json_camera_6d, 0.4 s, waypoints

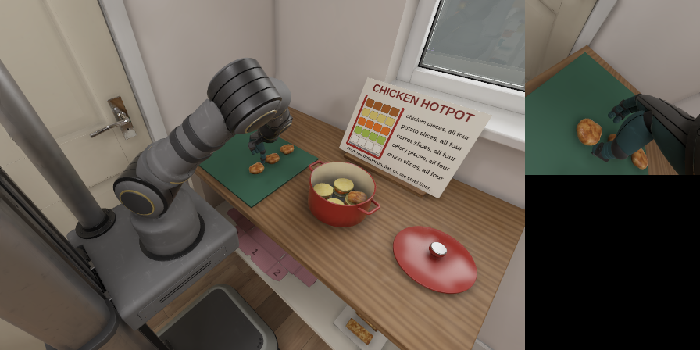R -13 -64 892, 4 74 67, -46 -58 68, 48, tips 13 9 105, 18 69 106, 4 70 106. Base. Camera 625, -4 -74 -67
{"arm": {"position": [-0.013, -0.064, 0.892], "rotation": [-0.888, 0.334, -0.316, -0.458, -0.578, 0.675], "gripper": 0.048, "thumb": [0.013, 0.009, 0.105], "index": [0.018, 0.069, 0.106], "middle": [0.004, 0.070, 0.106]}, "base": [0.000, 0.000, 0.000]}

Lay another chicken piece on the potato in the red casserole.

{"arm": {"position": [-0.023, -0.056, 0.907], "rotation": [-0.886, 0.339, -0.317, -0.462, -0.579, 0.672], "gripper": 0.048, "thumb": [0.013, 0.009, 0.105], "index": [0.018, 0.070, 0.106], "middle": [0.004, 0.070, 0.106]}, "base": [0.000, 0.000, 0.000]}
